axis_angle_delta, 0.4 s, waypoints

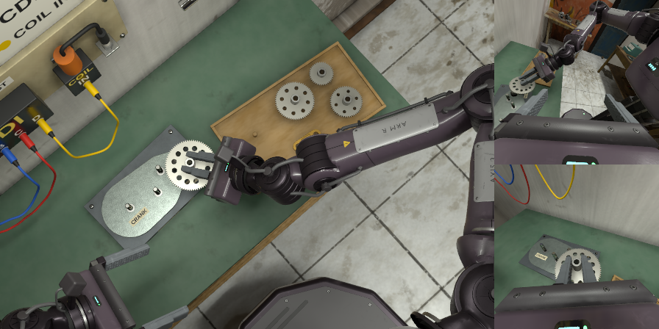R 550 -97 112, 72 37 -59, 46 -89 0, 18. L 412 77 310, -29 -84 -46, -94 15 32, 110. Camera 313 -8 1366, 13 -13 -98, -70 -72 0

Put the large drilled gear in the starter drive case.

right position: 3.1 14.2 -0.6; rotation: 0.10 -0.10 -0.99 3.4; gripper: 0.0
left position: 0.0 0.1 0.0; rotation: -0.40 -0.91 0.14 0.1
